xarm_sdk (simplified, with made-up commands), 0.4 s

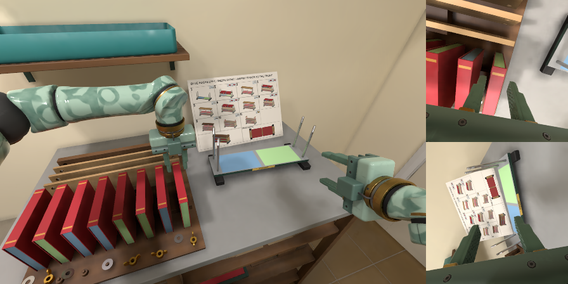R 532 -138 203, 81 40 -43, -39 -18 -91, 56. L 490 243 138, -2 0 -100, 57 -82 -1, 35. Base. Head 18 37. Camera 159 27 512, 76 24 -60, 31 -95 0
right.set_servo_cartesian([532.0, -137.7, 202.9, -115.2, 0.6, -64.1])
right.set_gripper_position(430)
left.set_servo_cartesian([489.6, 243.2, 137.8, -179.3, 0.7, 34.5])
left.set_gripper_position(270)
base.move(0.0, 0.0, 0.0)
head.move(17.9, 37.0)

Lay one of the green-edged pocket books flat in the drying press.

right.set_servo_cartesian([532.0, -137.7, 202.8, -115.2, 0.6, -64.1])
left.set_servo_cartesian([488.9, 241.4, 93.0, -179.3, 0.6, 34.5])
base.move(-0.1, 0.1, 0.0)
head.move(18.0, 37.0)
